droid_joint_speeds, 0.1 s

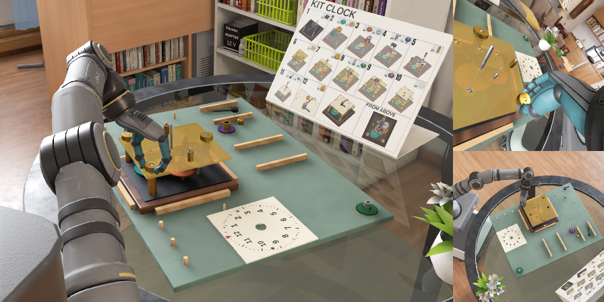R joints -41 56 -23 39 -14 104 115, 529 191 98, 0 0 -100, -1 -100 0, 18, tips 11 23 104, 20 54 106, 5 54 105. Torso joints 229. Base. Camera -297 -236 649, 83 28 -49, 34 -94 3

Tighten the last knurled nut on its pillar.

[-0.01, 0.00, 0.00, -0.01, 0.00, 0.01, 0.01, 0.96, 0.000, 0.000, 0.000, 0.000, 0.000, 0.000, 0.000, 0.000, 0.000, 0.000, 0.000, 0.000, 0.00]
